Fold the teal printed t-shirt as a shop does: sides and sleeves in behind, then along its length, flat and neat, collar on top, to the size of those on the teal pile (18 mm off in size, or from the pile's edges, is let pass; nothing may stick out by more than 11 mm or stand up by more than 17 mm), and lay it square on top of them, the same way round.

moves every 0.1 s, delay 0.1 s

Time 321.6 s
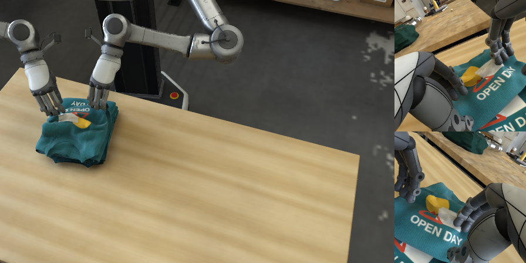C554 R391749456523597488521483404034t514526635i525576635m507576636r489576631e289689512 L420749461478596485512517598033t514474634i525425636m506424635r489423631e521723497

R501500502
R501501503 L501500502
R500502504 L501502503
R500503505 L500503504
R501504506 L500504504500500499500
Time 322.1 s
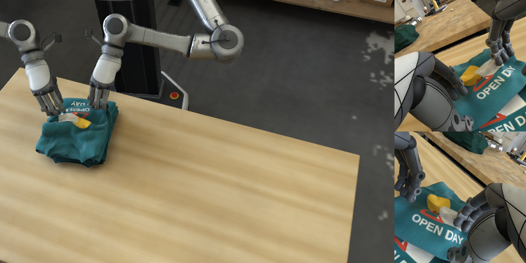C554 R391750457523597488521483404034t514526635i525576635m507576636r489576631e289690512 L420750462478596485512517598033t514474634i525425636m506424635r489423631e521724498

R501505506499500499500 L500505504
R501507505 L501507503
R501508503e502505499 L501508502500501500500
R501508502 L500508501
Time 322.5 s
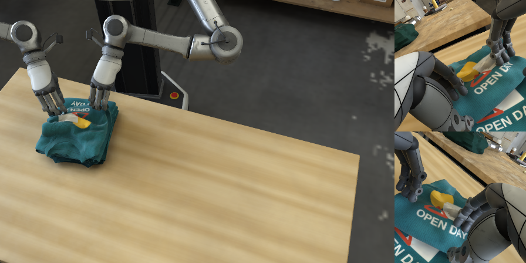C554 R391753459524596487521482404034t514526635i525576635m507576636r489576631e289693513 L420753463479597486512517598033t514474634i525425636m506424635r489423631e521726499

R500508501 L500507501
R500508500 L500508501
R500508500 L500508501e501502502
R500507501 L500507500e501501501
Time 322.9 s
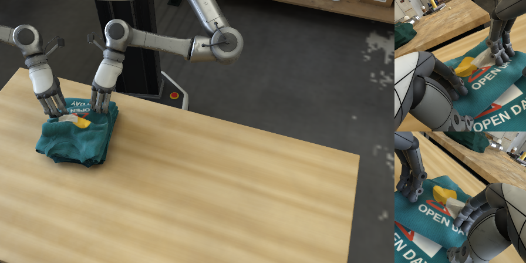C554 R391756458524596487521482404034t514526635i525576635m507576636r489576631e290695513 L420756463479597486513517598033t514474634i525425636m506424635r489423631e522727500

R500506500 L500505500e500501501
R500504500 L500504500
R500503500 L500503500
R500503500 Lm500500501
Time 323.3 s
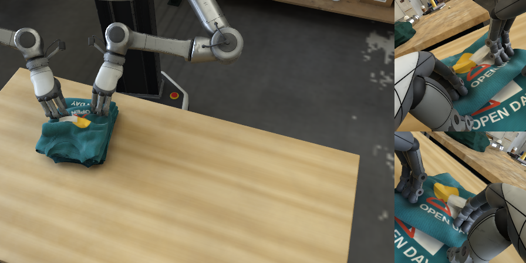C554 R391758458524596487521482404034t514526635i525576635m507576635r489576631e290697513 L420758462478597486513517598033t514474634i525425636m506425635r489423631e522728501

hold
Li500499500m500499501
Rt500500499
hold
R500502501i501500501
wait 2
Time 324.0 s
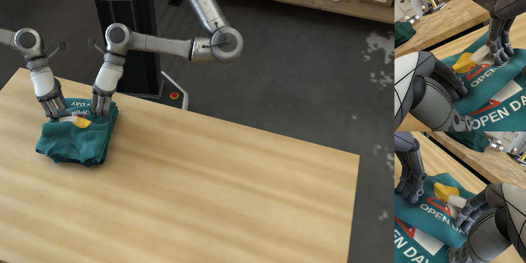C554 R391758458524596487521482404033t515526634i525575636m507575635r489576631e290697513 L420759462478597485513518598033t514474634i525424636m506425635r489423631e522728501

Rt500500501i500497500m500499501r500498500 L500501501499499500500t500497500i500502500m500501501r500502500
R500502502499500500500t500503500i499493499m500496500r500495500 L500501502498499501500t501494500i500506500m500504501r500505500
R499502503498500500500t501504500i499492499m500495500r500495500 L500501502497500501500t501494500m500505500
R499503503498500500500t501505500i500493500m500495500r500495500 L501501503497500500500t501495500i500506500m500506500r500505500
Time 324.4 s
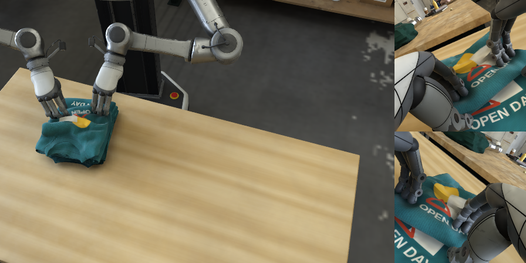C554 R391758458524596485521480404027t515528634i525570635m507573635r489573631e290698513 L420759462478596482512521597025t515469634i525429636m506427636r489428631e522729502

R499502503498501499500i500495500m500495500r500495500 L500501503497500500500t501495500i500506500m500506500r500505500
R500502504498501499500t500503500i500495500m500495500r500494500 L500501503497500501500t501495500i500506500m500506500r500505500
R500503504497500499500t501504501i500494500m499494500r500494500 L500502503498500501500t501495500i500507500m500507499r500505500
R500503503497500499500i500494500m499494500r500494500 L500502503498500500500t501495500i500507500m500502499r500505500
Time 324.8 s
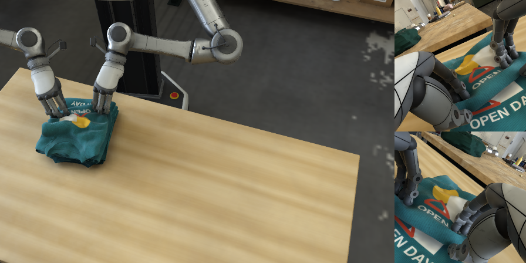C554 R391758459524595480521475405018t516532634i525564636m507570636r489568632e289701515 L420759463477595478511525596014t516464635i525435636m507431636r489433631e522731503

R499503503498500499500t501505500i500493499m500494499r500493499 L500501503497500500500t501495500i500507499r500505500
R499503503498500499500t501507499i500493499m500499499r500493499 L500501503497500500500t501495500i500509499r500505500
Ri500493499r500493499 L500501502t501494500i499509499r500505500
R500503502500500500500t501506500r500494499 Lt501493499i499509498r500505500
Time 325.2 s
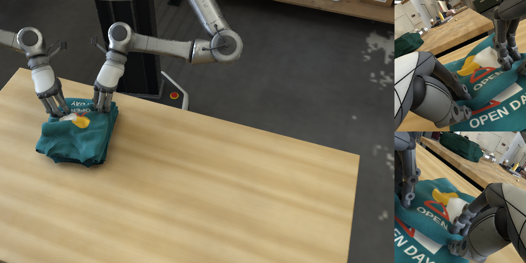C554 R391758459526594477520471406009t516538634i526557636m507568635r489563632e288703516 L420759463477594474511529595008t517461635i526440637m507431636r489439632e522732504

Ri499494499r500499499 Lt501492499i499504498r500506500
Rt501505500 Lt501489497i498509497m500503499
Rt501507499 Lt503474489i495518493m500508497
Rt501507499i499497499 Lt505462480i493527488m499512495
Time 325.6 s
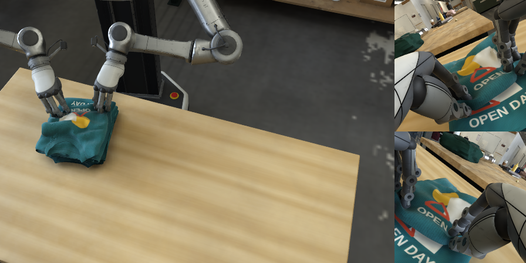C554 R391759459525594476521471407005t517540635i526555636m506568635r489564632e288703516 L420759464477594474511529595005t517457635i526440637m507432635r489445632e522732504

Rt501509497i498494498m500498499 Lt506459477i493529486m499513495
Rt503524490i496485494m500493498r500496499 L501501501500500500500t505460477i493530486
Rt505537481i494477489m500489496r500494498 Lt505460478
Rt506541478i492475488m499489496r500493497 Lt505460478
Rt505540478 Lt505460478
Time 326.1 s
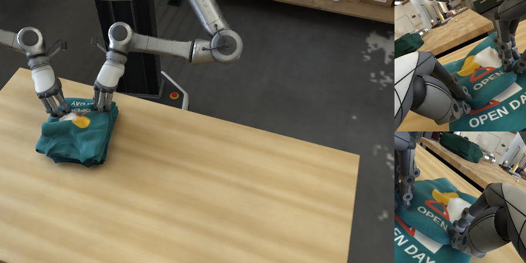C554 R391759459525594477521471407000t517544634i526555636m507563633r489562631e288703516 L420759464477594474512529595002t517456635i526441637m506434635r489445632e522732504

Rt505539478 Lt505460477
Rt505540478i492475487m500493497 Lt505460477
Rt505540478r500499500 Lt505460477
Rt505540478 Lt505460477
Rt505539478 Lt505460478
Rt505539478r500498500 Lt505460478
Rt505539478 Lt505460477
R500502501t505539478 Lt505460477
R500502502t505539478r500497499 Lt505460477
R500501503500501500500t505539478 L501499501t505460478
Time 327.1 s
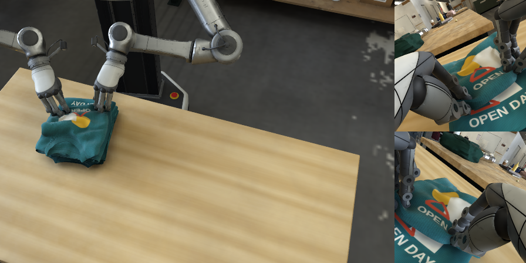C554 R391759459525594477521471406000t518545634i526556636m506562633r489559630e288703516 L420759464477594474512529595002t517456634i526441637m506434635r489445632e522732504

R500500504500502500500t505539478 L501498502t505460478
R500500505500502500500t505539478 L501498502t505460478
R500500508500503500500t505539478 L500498503t505460478
R500500509501505500500t505539478 L500499504t505460478
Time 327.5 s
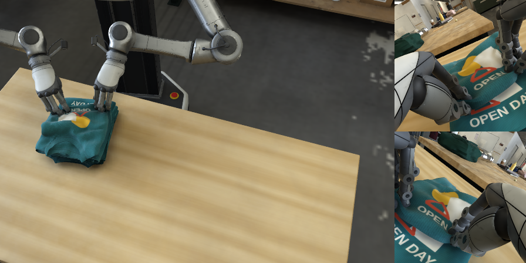C554 R391758461525594476518471406000t518545634i526556636m506561633r489557629e288705517 L420758464477594474511529595002t517456635i526440637m506434635r489445632e522732504

R500499509501505500500t505539478 L501499505t505460478
R501499509500505500500t505539478e504503497 L501499504t505460478
R501499509500505500500t505539478 L501499504t505460478
R501500509500505500500t505539478 L500500504t505460478
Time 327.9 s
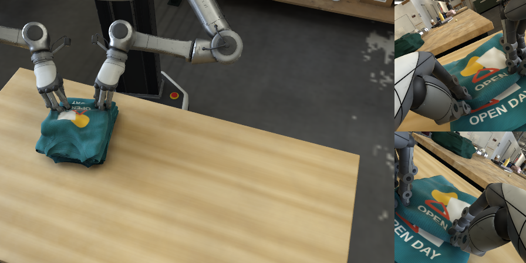C554 R391758464523594474511471405000t518545634i526556636m506561633r489557629e290706516 L420758465477594474511529595002t517456635i526440637m506435635r489445632e522733504

R501500509500505500500t505539478 L500500504t505460478
R500500509500504500500t505539478 L501499504t505460478
R500500509500504500500t505539478 L501499504t505460478
R501500509500504500500t505538478 L501500504t505460478
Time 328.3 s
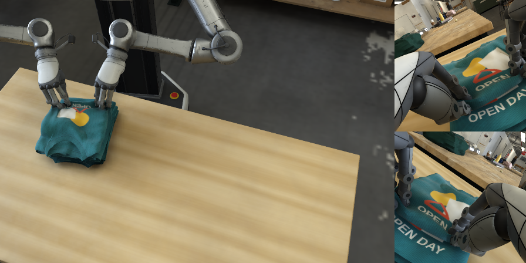C554 R391758467522594473505471404000t518545634i526556636m506561633r489557629e291710516 L421758467477594474511529595002t517456635i526440637m506435635r489445632e522733505

R501499507500504500500t505538478 L501500504t505460478
R501499506500503501500t505539478 L501499503t505460478
R501500505500502501500t505538478 Lt505460478
R501500504t505538478 L500499502t505460478
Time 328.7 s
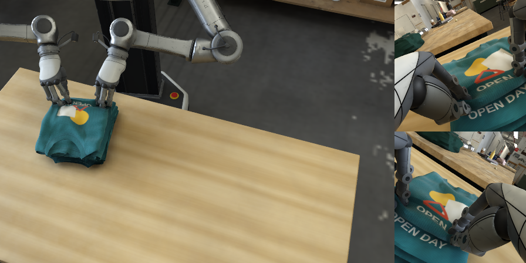C554 R391758470520594472500471404000t518545634i526556636m506561633r489557629e293712515 L421758468477594474511529595002t517456635i526440637m506435635r489445632e523734505

R500500503500501500500t505538478 Lt505460478
Rt505538478 Lt505460478
Rt505538478 Lt505460478
Rt505538478 L500500501t505460478
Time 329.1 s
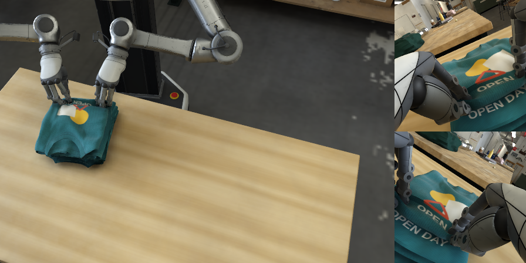C554 R391758470519594471499471404000t518545634i526556636m506561633r489557629e293712515 L421758468477594474512529595002t517456635i526440637m506435635r489445632e522734505

Rt505538478 Lt505460478
Rt505538478 Lt505460478
R500499502t505538478 L500499502t505460478
R501499503t505538478 L500499503t505460478
R501499504500501500500t505538478 L500500504t505460478
R500499505t505538478e502500498 L501500504t505460478e502497499
R500499507500502500500t505538478e502500498 L501499504t505460478
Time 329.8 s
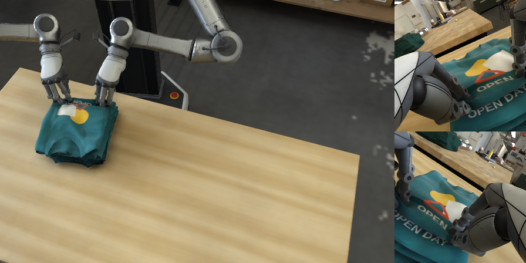C554 R391758471519594471498471404000t518545634i526556636m506561633r489557629e294713515 L421758469477594474512529595002t517456635i526440637m506435635r489445632e523734505

R501499507t505538478 L501499505t505460478
R501499507500501500500t505538478 L500499506t505460478
R501499508500502500500t505538478 L500499506500501500500t505460478
R501499508t505538478 L501499506t505460478
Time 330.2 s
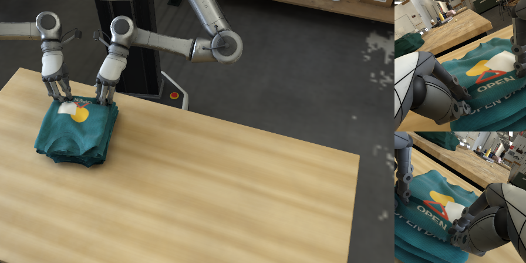C554 R391758474519594471496471404000t518545634i526556636m506561633r489557629e295714514 L421758470477594474512529595002t517456635i526440637m506435635r489445632e523734506

R501499507500501500500t505538478 L501499505t505460478
R501499507500501500500t505538478 L501500505t505460478
R500499506500502500500t505538478 L500500504t505460478
R500499504t505538478 L500499503t505460478
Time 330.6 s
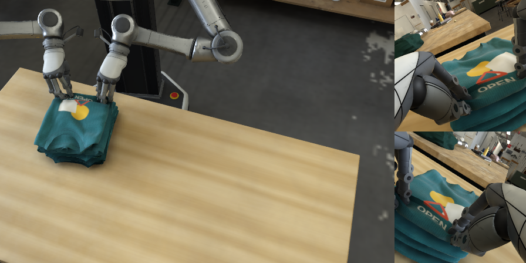C554 R391758477518594471494471404000t518545634i526556636m506561633r489557629e296716514 L421758472477594474512529595002t517456635i526440637m506435635r489445632e523734506

R500499503t505538478 L500499503t505460478
Rt505538478 Lt505460478
Rt505538478 Lt505460478
Rt505538478 Lt505460478
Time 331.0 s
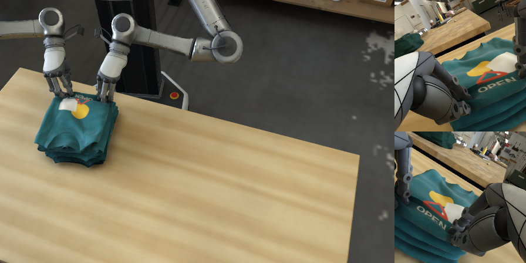C554 R391758477518594470493471404000t518545634i526556636m506561633r489557629e296717514 L421758473477594474512529595002t517456635i526440637m506435635r489445632e523735506

Rt505538478 Lt505460478
Rt505538478 Lt505460478
R501499501t505538478 L502500501t505460478
R502499501t505538478 L503500501t505460478
R504500500499500500500t505538478 L504500501t505460478
R505500500t505538478 L504500501t505460478
R504500501t505538478 L504500501t505460478
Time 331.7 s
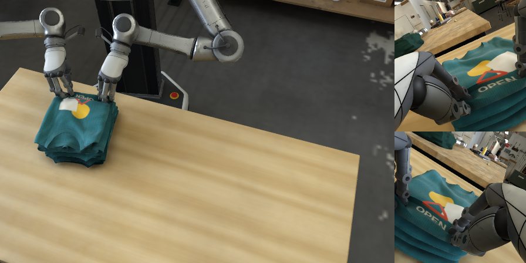C554 R392758477518594470493471405000t518545634i526556636m506561633r489556629e297717513 L422758473477594474512529595002t517456635i526440637m506435635r489445632e524734507

R503499501t505538478 Lt505460478
Rt505538478 L502499501500499500500t505460478
Rt505538478 L501499501t505460478
Rt505538478 Lt505460478
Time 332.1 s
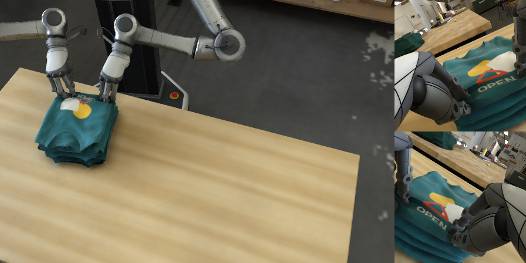C554 R393758477518594470493471405000t518545634i526556636m506561633r489556629e298718513 L423758473477594474512529595002t517456635i526440637m506435635r489445632e525734508

Rt505538478 Lt505460478
R500500501t505538478 Lt505460478
Rt505537480i492474488m500495498 Lt505461479i493528487m500510496
Rt501519491i497490496m500505501r500510503 Lt502479490i497513495m500500499r499489502
Rt496485500i501518501m500517502r500524503 Lt497513500i500484501m500483501r499473502
Rt494466500i500532500m500531502r500535502 Lt494534500i500468500m500474501r500463500
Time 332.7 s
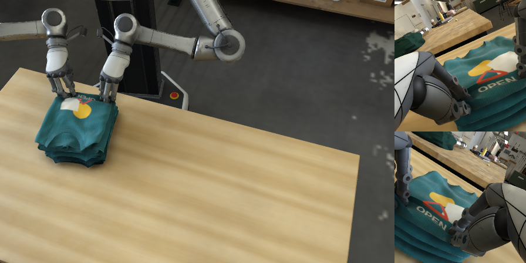C554 R393758477518594470493470405000t518545634i527557637m506564633r489562631e298718513 L423758473477594474512529595004t517456634i527439637m506432635r488439633e525734508

Rt493459500i498536498r500528499 Lt494539499i499471498m500476500r500474498
Rt496475499m500515500r500514499 Lt496526498i498479496m500487499
Rt499492499i499509499r500504499 Lt499508499i498492498m500496499r500496499
Li499497500
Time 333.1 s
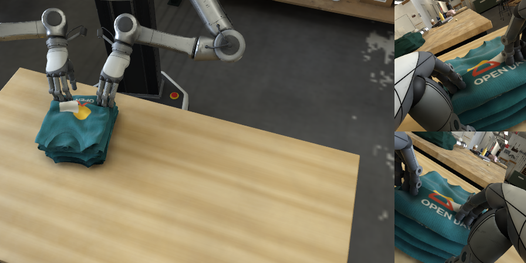C554 R394758477518594470493470405069t512508634i525593635m506593635r489594631e298718513 L423758473477594474512529595070t512493633i525407635m507406635r488407632e525734508

hold
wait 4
R500499502 L500499502
R500498503501500500500 L500499503
R500497504502500500500 L500498505501501500500
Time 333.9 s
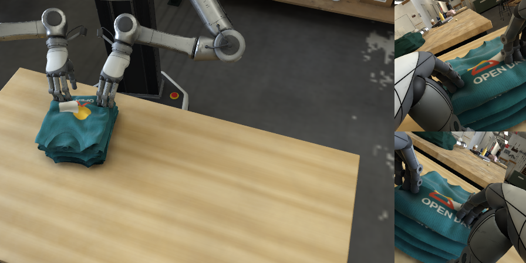C554 R393758477518594470493471405069t512508634i525594635m506593635r489594631e298718513 L423758473477594474512529595070t512492634i524406636m507406635r488406632e525735508

R500496504503500500500e501493496 L500496504502501500500
R500494502504500500500 L500493502504500500500
R500492500505500500500 L500492500505500499500
R500491499505500500500 L500491499505500499500
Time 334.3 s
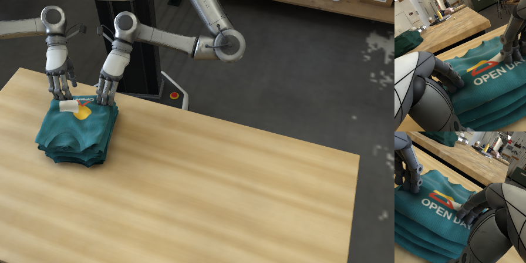C554 R394756478518595475493476403069t512508634i525594635m506593635r489594631e298715512 L423756474476595479512525596070t512492634i524406636m507406635r488406632e525733506

R500490499504500500500 L500490499504500499500
R500490499504500500500 L500490499504500499500e496499496
R500491499504500500500 L500490499504500499500e494508501
R500491498503500499500e499499501 L500491499503500500500e494508503
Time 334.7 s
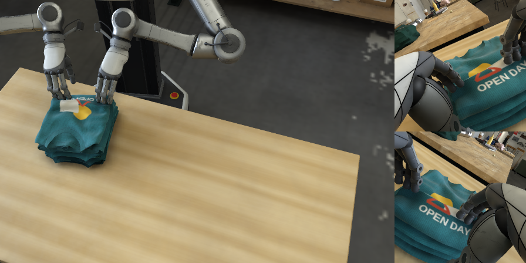C554 R393753478518597481493482402069t512508634i525594635m506593635r489594631e298710510 L423752474478596485513518598070t512492634i524406636m507406635r488406632e523733504

R499491497503500499500e498505504 L499491498502500500500e494504500
R499492497502500500500 L499492497502500499500
R499492496502500500500 L498492496502500499500
R499492495502500500500 L498492496502500500500
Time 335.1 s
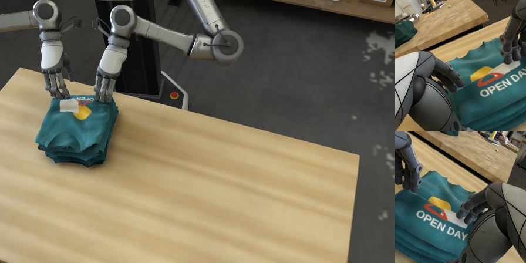C554 R393749476519597485493486401069t512508634i525594635m506593635r489594631e297710510 L423749472478597489513514598070t512492634i524406636m507406635r488406632e521732503

R498492494502500500500 L499493496502500500500
R498493494502500500500 L499494495502500500500
R499494494502500500500 L499494495502500500500
R499495494502500500500 L498494495502500499500
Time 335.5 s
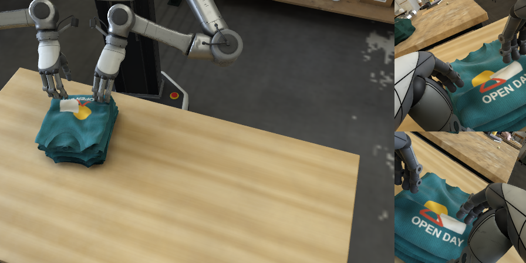C554 R393746473519598489493490401069t512508634i525594635m506593635r489594631e296706510 L422747470478597492513511599070t512492634i524406636m507406635r488406632e520730501

R498495494 L498494494502500499500
R498494493501500499500 L498494494
R498495493502500499500 L498495495501500500500
R498496495 L499496496502500500500
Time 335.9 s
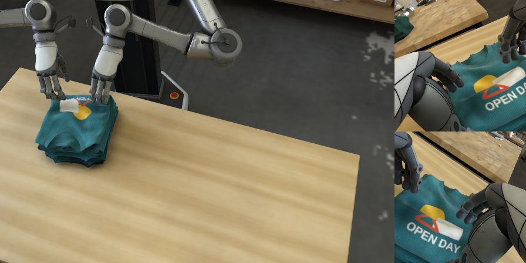C554 R392744470520598492493493401069t512508634i525594635m506593635r489594631e295704510 L422744467479598495513508599070t512492634i524406636m507406635r488406632e519728499

R499497496501500500500 L499497496
R499497497 L499497497
R499498498 L500498498500500500500
L500499500
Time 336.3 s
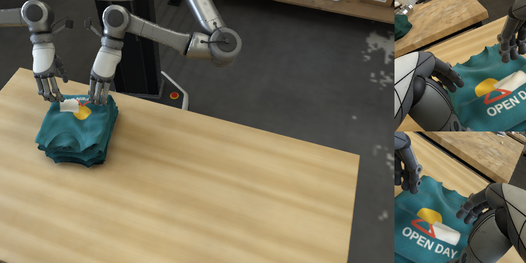C554 R391744468520598493493494400069t512508634i525594635m506593635r489594631e295702510 L421744465479598497513506599070t512492634i524406636m507406635r488406632e519727498

hold
hold
L500499501
R500499499501500500500 L499499499501500500500
R500499496 L499499496
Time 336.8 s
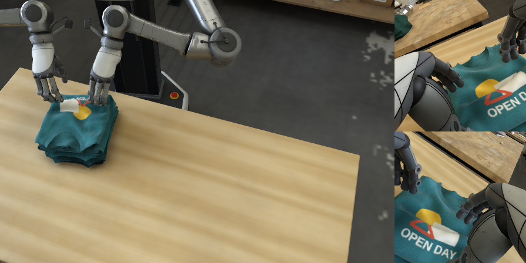C554 R391744468520598493493495400069t512508634i525594635m506593635r489594631e295702510 L421744465479598497513506599070t512492634i524406636m507406635r488406632e518727497

R499499493501500500500 L498499493501500500500
R499499491502500500500 L497499491502499500500
R498499488503500500500 L496499489503499500500
R497500486503501500500 L496500487503500499500
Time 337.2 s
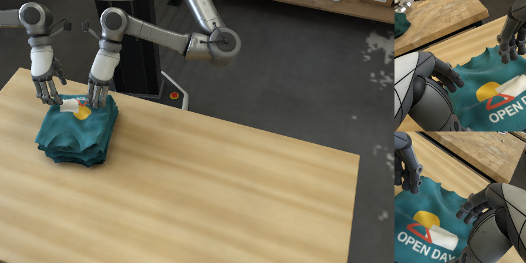C554 R391744464519598496493498400069t512508634i525594635m506593635r489594631e295701509 L420744462479598500512503599070t512492634i524406636m507406635r488406632e517725496

R497500486503501500500e501492497 L496500486503500499500
R497500486503500500500 L496499485503500500500
R497500485503500499500 L496500485503500500500
R497501485504500499500 L496501486504500500500
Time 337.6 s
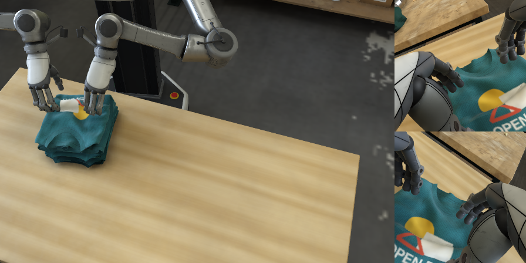C554 R390744458519598501493503400069t512508634i525594635m506593635r489594631e296698508 L418744455480598505513497599070t512492634i524406636m507406635r488406632e514723493

R497502486504500500500 L496502486504499499500
R498504487503500500500 L497503486503499499500e494494494
R498507488503500499500 L498507488503500500500
R498510490503500499500 L498510491503500500500
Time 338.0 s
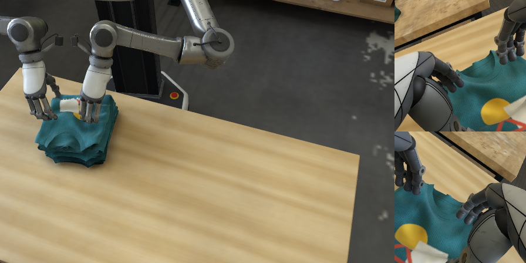C554 R388746451520598507493509401069t512508634i525594635m506593635r489594631e297697507 L417746449481598511512491599070t512492634i524406636m507406635r488406632e512721491

R498512494502500500500 L498512494502500500500
R498513496501500500500 L499513496501500500500
R499512498501501500500 L500512498
R500510499 L500510499500500500500
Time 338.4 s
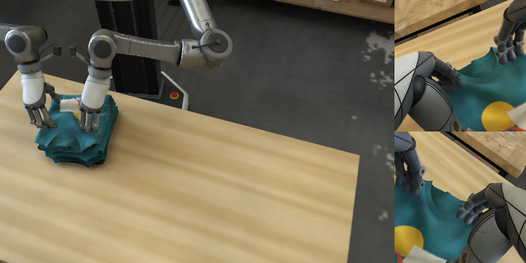C554 R388752448521597511493513401069t512508634i525594635m506593635r489594631e298700507 L416751446482597514512488599070t512492634i524406636m507406635r488406632e510724492

R500507500 L500507500
R500504501 L500505501
R500502501
L501500501
